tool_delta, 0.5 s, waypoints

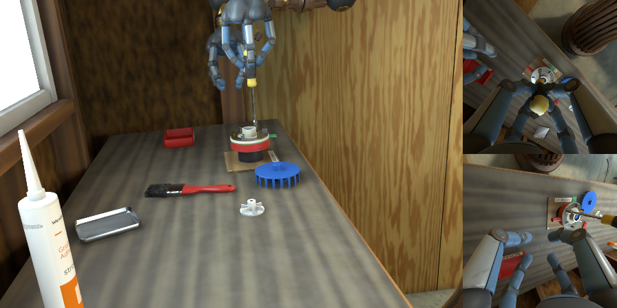R -25 241 1415, 3 91 -42, -65 -31 -69, 53, tips 0 -36 178, 37 0 179, 0 36 179, -36 0 179. L 40 159 1247, 2 100 1, 100 -2 3, 26, tips 0 22 177, 22 0 177, 0 -24 177, -21 0 177. Base. Camera 1383, -3 32 95, 100 9 0

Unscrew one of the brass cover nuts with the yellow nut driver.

R500500500500500500501t500500500i500500500m500500500r500500500 L500500500501502392485t500478486i476499486m502528484r525502485 B500500500
